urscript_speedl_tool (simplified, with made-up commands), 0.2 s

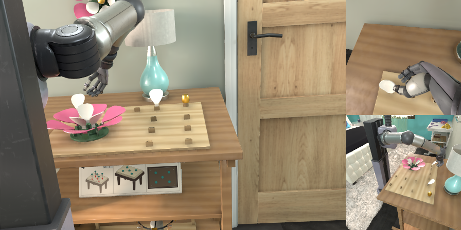R -353 346 1260, -70 61 -38, 21 68 70, 17, tips 13 24 105, 18 55 105, 3 54 105, -11 55 102. Base. Camera 1237, -2 35 94, 100 7 0

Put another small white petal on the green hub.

speedl(in_tool([-0.001, 0.001, 0.061, 0.00, 0.00, 0.00]), a=5)
rq_move(200)
set_thumb([0.000, 0.000, 0.000])
set_index([0.000, 0.000, 0.000])
set_middle([0.000, 0.000, 0.000])
set_ring([0.000, 0.000, 0.000])
set_base([0.000, 0.000, 0.00])
